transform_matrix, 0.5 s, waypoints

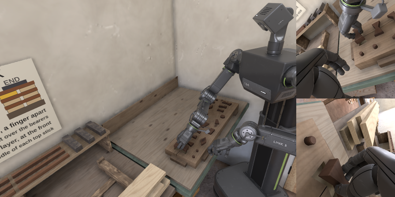R 574 -2 91, 25 -36 -90, 81 59 -1, 12, tips 13 27 105, 20 50 106, 5 52 105, -9 36 47, -18 35 43. L 459 176 155, 4 -3 -100, -82 57 -5, 50, tips 13 -8 104, 20 -70 105, 6 -71 106, -8 -34 55, -18 -33 50. Base. Camera 884 708 837, -18 -86 -47, -96 27 -11
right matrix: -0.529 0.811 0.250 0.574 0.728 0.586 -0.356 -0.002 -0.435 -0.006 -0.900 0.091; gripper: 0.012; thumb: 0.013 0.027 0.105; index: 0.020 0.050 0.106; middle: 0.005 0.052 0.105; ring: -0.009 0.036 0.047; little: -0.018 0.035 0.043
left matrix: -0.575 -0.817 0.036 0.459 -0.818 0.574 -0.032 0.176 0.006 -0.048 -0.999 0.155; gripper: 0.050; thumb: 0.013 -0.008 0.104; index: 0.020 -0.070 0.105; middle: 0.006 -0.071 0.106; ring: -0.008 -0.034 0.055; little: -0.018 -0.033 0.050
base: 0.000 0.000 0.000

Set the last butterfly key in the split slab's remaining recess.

right matrix: -0.526 0.811 0.255 0.574 0.730 0.585 -0.354 -0.003 -0.436 0.000 -0.900 0.090; gripper: 0.000; thumb: 0.016 0.044 0.099; index: 0.018 0.040 0.102; middle: 0.005 0.045 0.102; ring: -0.009 0.037 0.047
left thumb: 0.012 -0.009 0.105; middle: 0.006 -0.070 0.105
